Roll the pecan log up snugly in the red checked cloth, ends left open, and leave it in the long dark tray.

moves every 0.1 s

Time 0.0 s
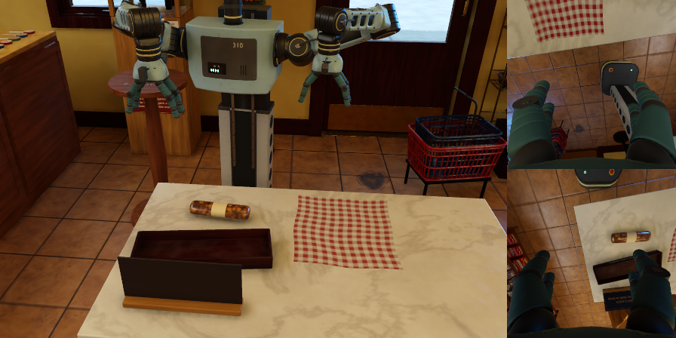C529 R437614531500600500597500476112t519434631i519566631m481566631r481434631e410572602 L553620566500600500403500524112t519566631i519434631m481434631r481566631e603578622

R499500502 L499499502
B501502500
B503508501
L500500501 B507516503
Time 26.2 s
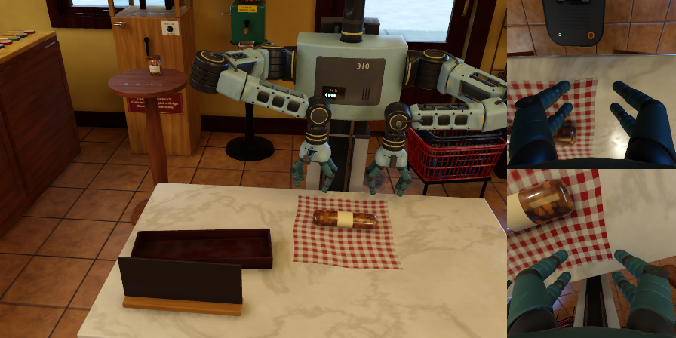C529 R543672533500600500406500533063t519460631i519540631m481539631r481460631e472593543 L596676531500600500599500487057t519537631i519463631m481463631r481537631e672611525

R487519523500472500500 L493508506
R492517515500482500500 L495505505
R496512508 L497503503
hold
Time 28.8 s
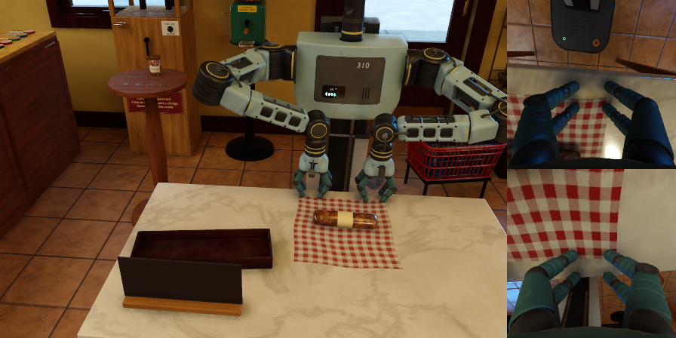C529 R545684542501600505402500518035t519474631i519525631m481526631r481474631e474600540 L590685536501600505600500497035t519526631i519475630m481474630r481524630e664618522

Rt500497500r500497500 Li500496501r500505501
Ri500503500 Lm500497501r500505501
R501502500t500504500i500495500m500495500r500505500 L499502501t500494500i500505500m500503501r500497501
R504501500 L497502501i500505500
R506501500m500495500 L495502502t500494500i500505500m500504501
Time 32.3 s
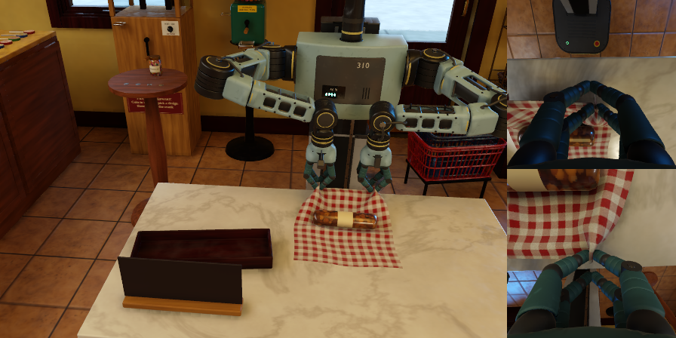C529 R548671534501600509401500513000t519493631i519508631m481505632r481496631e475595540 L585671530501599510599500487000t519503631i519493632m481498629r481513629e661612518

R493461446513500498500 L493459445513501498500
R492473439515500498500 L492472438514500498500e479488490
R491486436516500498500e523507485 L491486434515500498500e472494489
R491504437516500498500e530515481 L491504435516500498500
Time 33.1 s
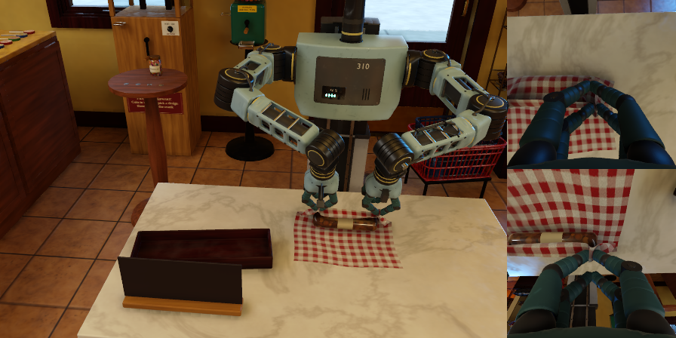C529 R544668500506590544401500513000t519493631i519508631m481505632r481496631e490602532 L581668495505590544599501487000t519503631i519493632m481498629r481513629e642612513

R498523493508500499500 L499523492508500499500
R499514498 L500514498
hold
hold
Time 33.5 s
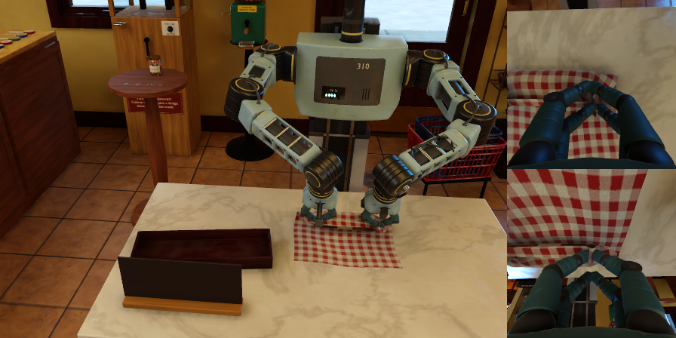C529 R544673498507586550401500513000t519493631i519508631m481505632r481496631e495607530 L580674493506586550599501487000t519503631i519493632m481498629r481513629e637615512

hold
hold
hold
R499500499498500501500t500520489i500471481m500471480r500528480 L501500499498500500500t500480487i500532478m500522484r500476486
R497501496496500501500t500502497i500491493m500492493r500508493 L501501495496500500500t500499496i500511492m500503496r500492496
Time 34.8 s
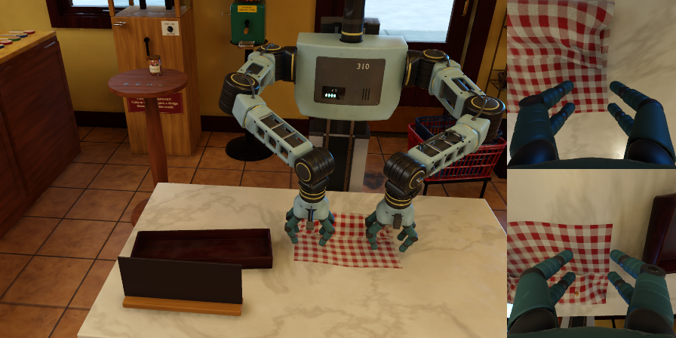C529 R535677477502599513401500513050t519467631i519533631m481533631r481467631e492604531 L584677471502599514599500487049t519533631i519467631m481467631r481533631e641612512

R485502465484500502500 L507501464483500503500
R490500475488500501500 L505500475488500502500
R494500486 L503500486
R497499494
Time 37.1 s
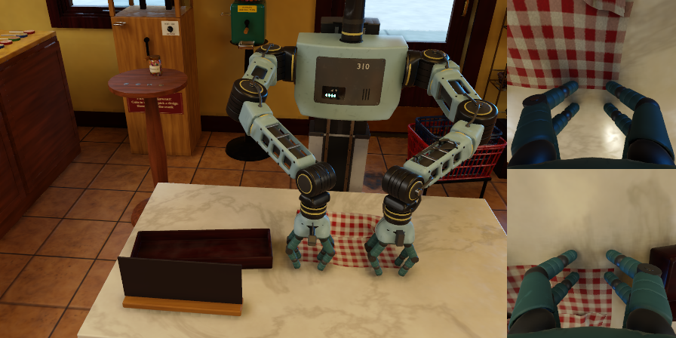C529 R535684464499600495401499511039t519473631i519528631m481527631r481473631e497608530 L582684459499600495600501498037t519527631i519474631m481473631r481527631e638615512

hold
Rm500501500r500498500 Li500497501
Rm500502500
R502501501t500505500i500495500m500495500r500504500 L499502501t500496501i500504501m500505501r500495500
R504501500 L496501501
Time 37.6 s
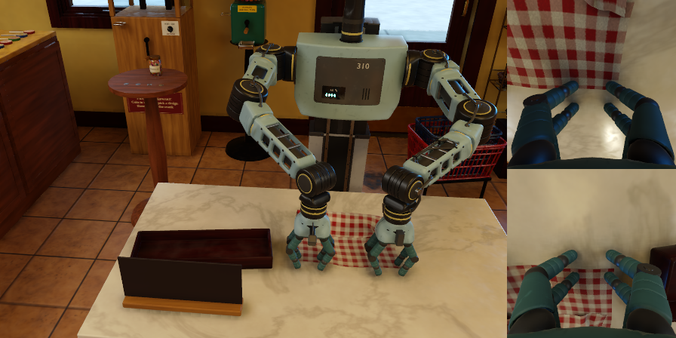C529 R535684464499600495401499511036t519474631i519526631m481526631r481474631e497608530 L581684459499600495600500498035t518526631i519475631m481474631r481526631e638615512

R506501500t500505500 L495501502t500496500i500505500m500505500r500495500
R506501500t500505500i500495500m500495500r500504500 L494502502t500495500i500505500m500506500r500495500
R505501500t500505500i500495500m500496500r500504500 L495502502t500495500i500505500m500506500r500495500
R505501500t500505500m500496500 L495502502t500495500i500505500m500506500r500495500
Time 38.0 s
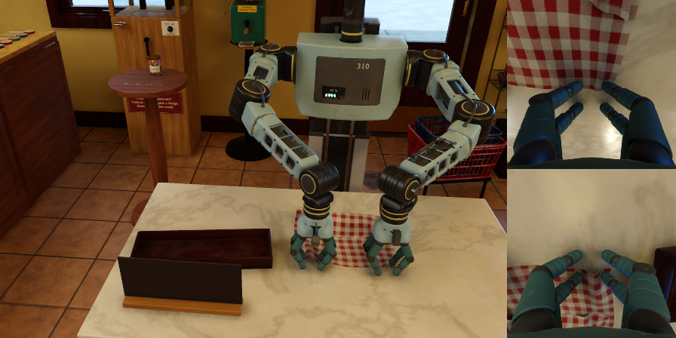C529 R537684464499600495401499511024t519481631i519521631m481521631r481480630e499608529 L580684459500600495600500498023t518521631i519481631m481481631r481520631e636615512

R505501500t500505500i500496500m500496500r500503501 L495502502t500495500i500505500m500506500r500495500
R505501500t500505500i500496500m500496500r500503501 L495502502t500495500i500505500m500506500r500495500
R505501500t500505500i500496500m500496501r500503501 L496502501t500496500i500504500m500506500r500495500
R505501500t500505500i500496500m500496500r500503500 L496502501t500496501i500504501m500506500r500495500
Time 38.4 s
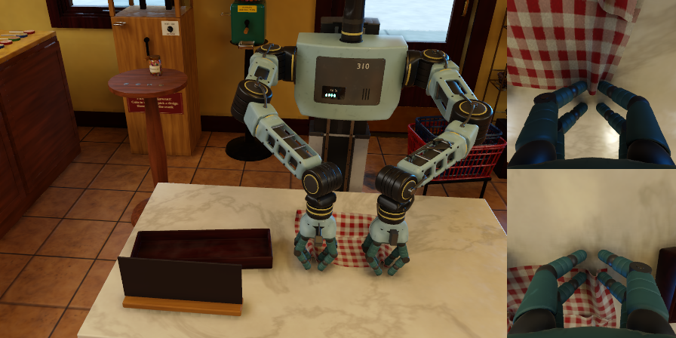C529 R539684464499600495401499511013t519487631i519516631m481517631r481485630e500608529 L578684459500600495600500498012t518515631i519487631m481487631r481514631e635615512

R504501500t500505500i500496500m500496500r500503500 L496501502t500496501i500504501m500506500r500495500
R504501501t500505500i500496500m500496500r500504500 L496502502t500496500i500504500m500506499r500495500
R503501501t500505500i500496500m500496501r500503501 L497502502t500494500i500505500m500506500r500495500
Rt500505500i500496500m500497501r500503501 Lt500495500i500505500m500506500r500495500
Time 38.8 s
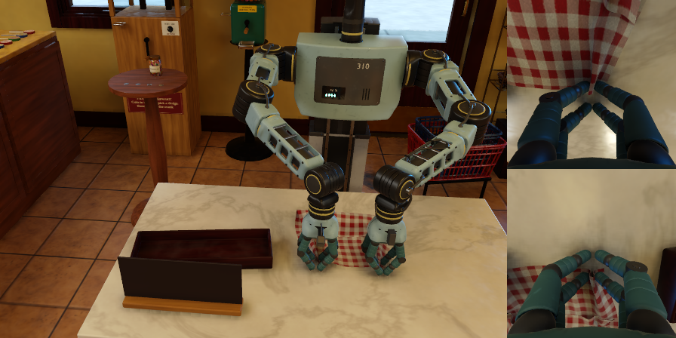C529 R540684463499600495401499511003t519493631i519512631m481512631r481489631e501608529 L577684459500600495600500498001t518509631i519492631m481494631r481509631e634615512

Rt500505500i500496500m500496501r500503501 Lt500495500i500504500m500505500r500495500
Rt500505500i500501500m500496500r500504500 Lt500495500i500505500m500506500r500494500
Rt500505500i500501500m500495500r500504500 Lt500499499i500506499m500505499r500493499
Ri500501500m500495500r500505500 Lt500499499i500501499r500492499
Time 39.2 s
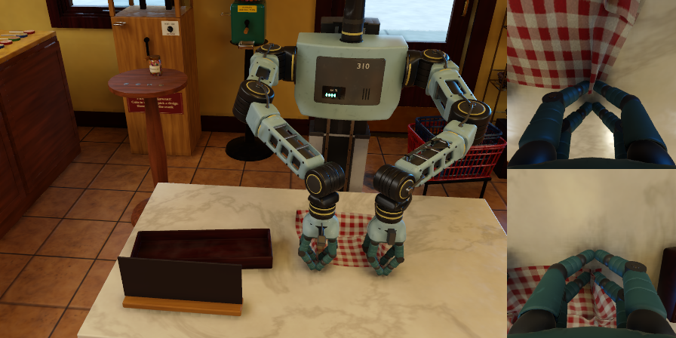C529 R540684464499600495401500511000t519498631i519512631m481508631r481492631e501608529 L577684459499600495600501498000t518509632i519493632m481495633r481508633e634615512

Rm500495500 Lt500489495i500515493m500516491r500484492
Ri500498499m500498499r500502499 Lt500480490i500526484m500528482r500472482
Rt500507496i500489496m500489495r500511495 Lt500474485i500534476m500536472r500465473
Rt500515492i500477489m500478488r500522488 Lm500536473
Rt500521486i500468481m500468479r500532479
Rt500522485i500467478m500466476r500534476 Lr500466475
Ri500467479
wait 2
R500499502 L500499502500501500500
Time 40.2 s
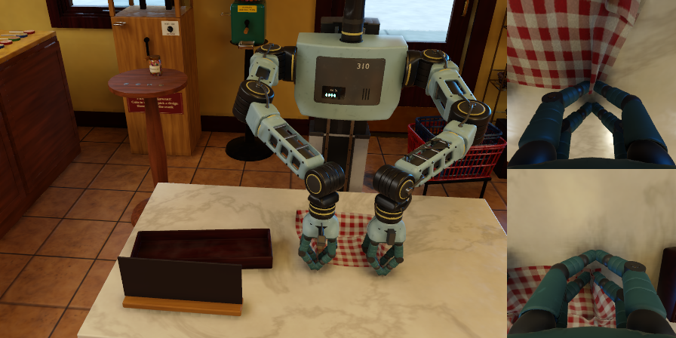C529 R540684464499600495401500511000t519501630i519511631m481507631r481492631e501608529 L577684459499600495600501498000t518509631i519493631m481496632r481506632e634615512

R500493504 L500494503500503500500
R500481508500501500500 L500482508500507499500e507489499
R501466515500502500500e484476503 L501468515499509499500e512482497
R502454526 L502455525499509499500
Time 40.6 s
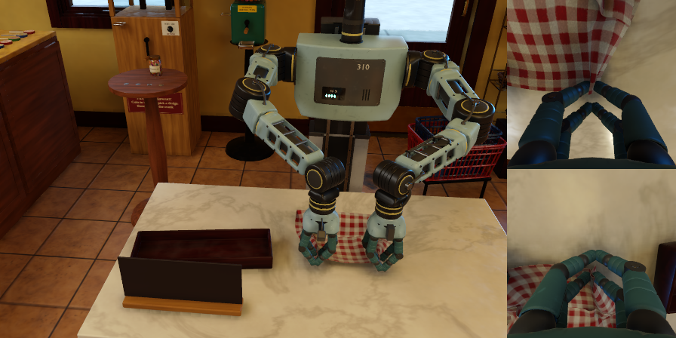C529 R540680465499600495401500512000t519501630i519511631m481507631r481492631e498605529 L577680461500600495600500493000t518509631i519493631m481496632r481506632e636613512

R504447536500502500500 L504449534500506500500
R506447546 L506448543
R507450553 L507452551
R508460561 L508461558
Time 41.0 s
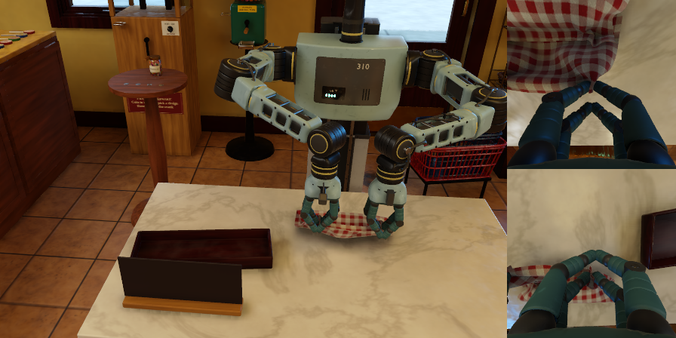C529 R542664477499600494401500513000t519501630i519511631m481507631r481492631e488593533 L578664473499600494599500488000t519509631i519493631m481496632r481506632e646606513

R509471567500500500500 L509472564e530487507
R509487571498500500500 L510487568499500500500e529491509
R509502572496500501500 L510501570496500500500
R508520568492500502500 L510518566491500500500
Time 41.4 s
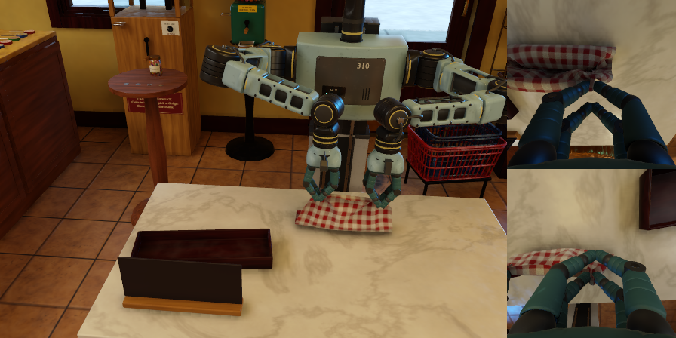C529 R544657499499600491401500513000t519501630i519511631m481507631r481492631e479587539 L581658493499600491599500488000t519509631i519493631m481496632r481506632e656602516

R508534561487500502500 L509532559486500501500
R506542548482500502500e502504498 L507540546482500502500
R505543533480500502500 L504540532480500503500
R503536520481499502500 L502533520481501503500
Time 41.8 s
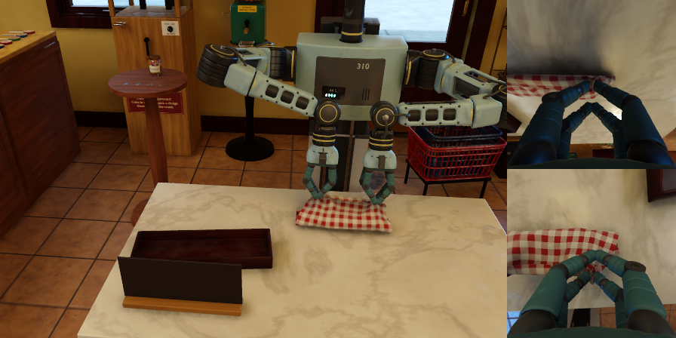C529 R546669514495596473401499514000t519501630i519511631m481507631r481492631e478588539 L583669508498596473599499488000t519509631i519493631m481496632r481506632e660607517

R502526510485499502500 L501523511485501503500
R502515505489499501500 L500513506490501502500
R501507503
hold
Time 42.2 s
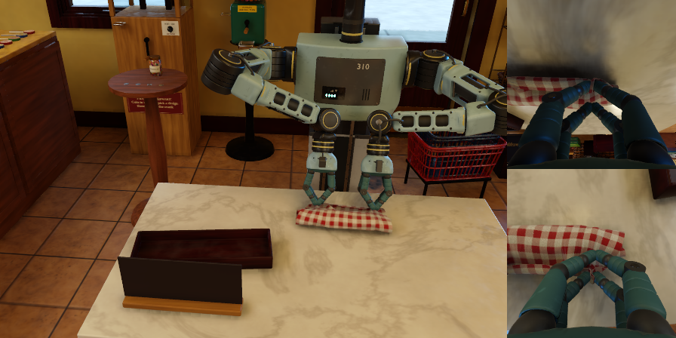C529 R547676516494591460401500513000t519501630i519511631m481507631r481492631e482591537 L583675510495592460599500487000t519509631i519493631m481496632r481506632e659610517

L500500501499500500500
L500500501
hold
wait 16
R499501503501500500500t500520486m500467477r500534477 L501501502501500500500m500535474
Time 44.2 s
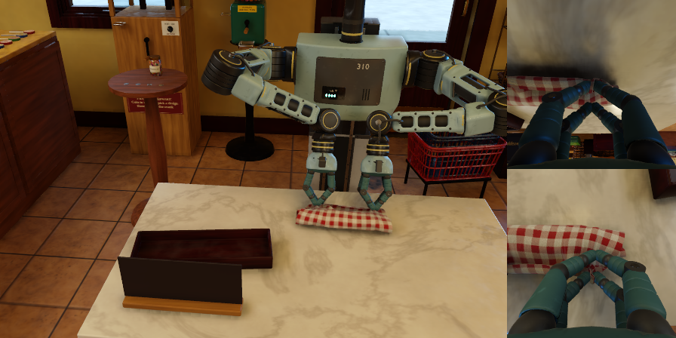C529 R547676516494591459401500513000t519501630i519511631m481507631r481492631e482591537 L583675510495591459599500487000t519509631i519493631m481496632r481506632e659611517

R498502506503500499500t500510492i500477486m500477485r500524485 L503503504502500500500t500484491i500524485m500525483r500476484
R495505511506500499500t500483502i500504499m500505499r500495499 L506506508505500500500t500508499i500496498m500495497r500505497
R493507517509500498500t500459502i500529501m500532500r500468500 L509508513508500499500t500527500i500469500m500472500r500527500
R490507524515500498500i500534502m500539500r500462500 L513509518512500499500t500534500i500463500m500465500r500533500
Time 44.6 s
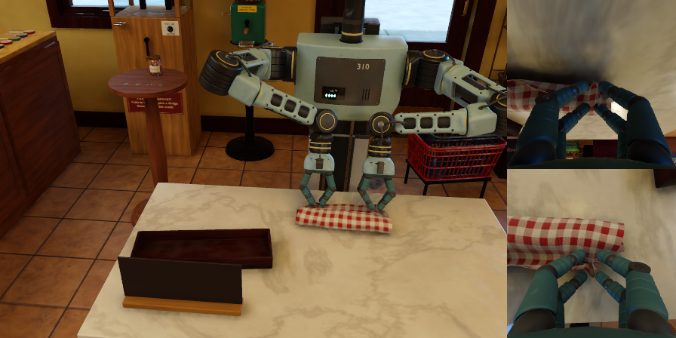C529 R545678520496594466401500513031t519475633i519522631m481521632r481478632e480592538 L585677513495594465599500487028t519524632i519480632m481484632r481518632e661611518

R490503528520501497500t500474500i500530501r500467500 L515507522516500498500t500527500i500467500m500467500r500531500
R491487524523502497500t500487498m500517499r500484499 L515496522520500497500i500484499
R496471515523506496500m500506499 L515481519523500497500t500504500e515485507
R506466499519520495500e496486506 L518465508521500497500e519479510
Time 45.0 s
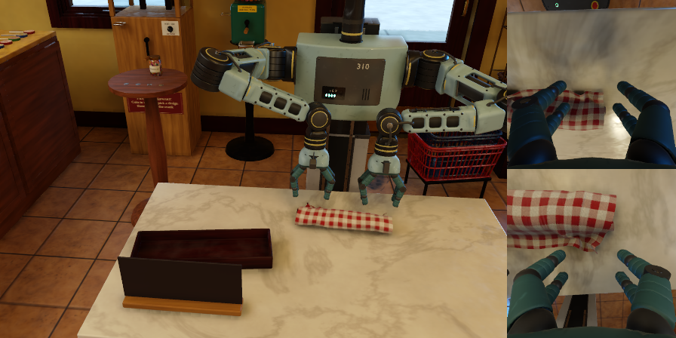C529 R543674527498599489401500517072t519456631i519544631m481545631r481455631e474591542 L590676520498599486599500487070t519543631i519457631m481458631r481542631e666610521

R516471485513535495500e510491495 L524455497517500498500r500502500
R523481475508547496500e520495487 L533454487511500499500
R526489471504553497500e525498484 L541457482507500499500
R526495470502555498500 L547461479
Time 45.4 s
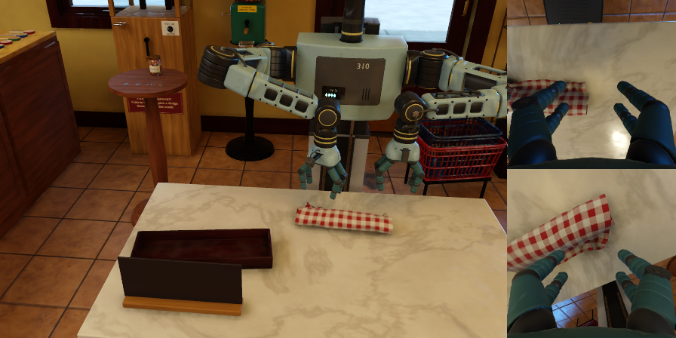C529 R549668520500600499422500562073t519455631i519544631m481545631r481455631e478588539 L601662516499600498599501487070t519543631i519457631m481457631r481543631e675603527

R526498470501555499500 L550463478503500499500
R525499470500555499500 L550465477
R525500471500555500500 L549467477
R523501473500551500500 L544472479
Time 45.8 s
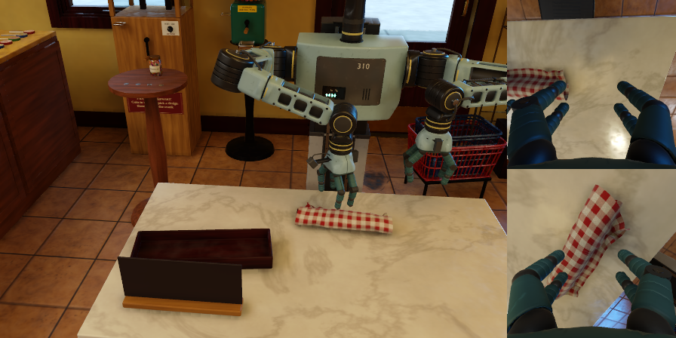C529 R558668510500600501471499596073t519455631i519544631m481545631r481455631e488589534 L616651509499600500599501487070t519543631i519457631m481457631r481543631e686600538

R521502476499546500500 L538477482
R516501481499535500500 L528483488
R510501487499525499500 L519488492
R505500493499514499500
